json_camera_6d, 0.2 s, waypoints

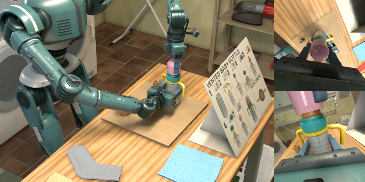R 153 -15 1819, 57 -40 72, 82 32 -48, 56. L 149 -96 1757, 0 83 55, 18 54 -82, 55. Base. Camera 1951, 0 -83 -55
{"right": {"position": [0.153, -0.015, 1.819], "rotation": [0.039, -0.862, -0.506, 0.820, 0.317, -0.476], "gripper": 0.056}, "left": {"position": [0.149, -0.096, 1.757], "rotation": [0.983, -0.099, 0.154, 0.183, 0.544, -0.819], "gripper": 0.055}, "base": [0.000, 0.000, 0.000]}

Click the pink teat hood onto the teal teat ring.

{"right": {"position": [0.153, -0.015, 1.819], "rotation": [0.041, -0.861, -0.508, 0.820, 0.319, -0.474], "gripper": 0.047}, "left": {"position": [0.148, -0.092, 1.759], "rotation": [0.983, -0.098, 0.154, 0.183, 0.544, -0.819], "gripper": 0.046}, "base": [0.000, 0.000, 0.000]}
